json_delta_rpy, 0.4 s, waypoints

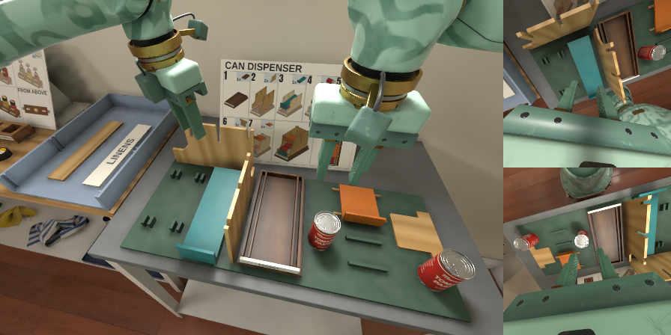R 399 -65 271, -1 -1 -100, 0 100 -1, 36. L 467 191 266, 6 -13 -99, -55 -83 7, 36. Base. Camera 163 16 507, 67 14 -73, 20 -98 0

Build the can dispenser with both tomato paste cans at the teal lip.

{"right": {"position": {"x": 25.5, "y": 100.1, "z": -37.9}, "rotation": {"roll": 0.5, "pitch": -0.4, "yaw": 0.1}}, "left": {"position": {"x": 65.9, "y": 20.4, "z": -27.7}, "rotation": {"roll": -3.4, "pitch": -6.7, "yaw": -26.6}}, "base": {"forward": -0.6, "left": -0.5, "turn_left": 0.0}}
